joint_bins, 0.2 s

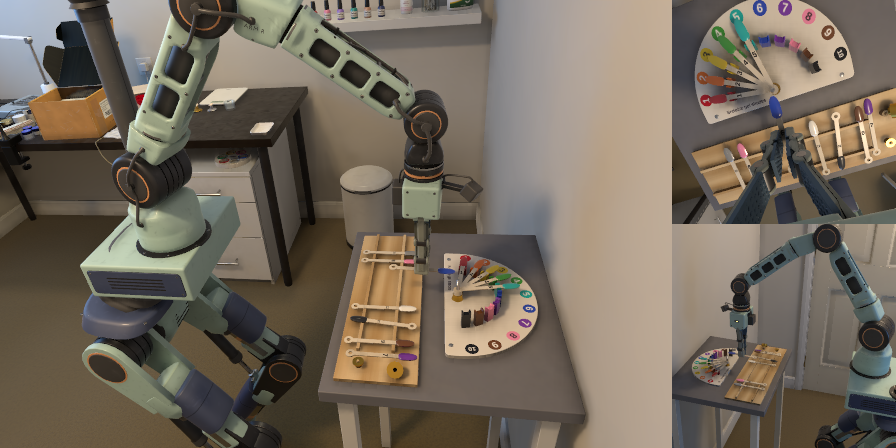R joints 14 31 15 100 -10 52 9, 526 -18 89, -2 0 -100, -6 -100 0, 7. Torso joints 293. Base. Camera 549 -745 648, -20 82 -54, 98 17 -10

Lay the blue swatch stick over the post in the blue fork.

123 150 124 89 127 145 132 0 128 128 128 128
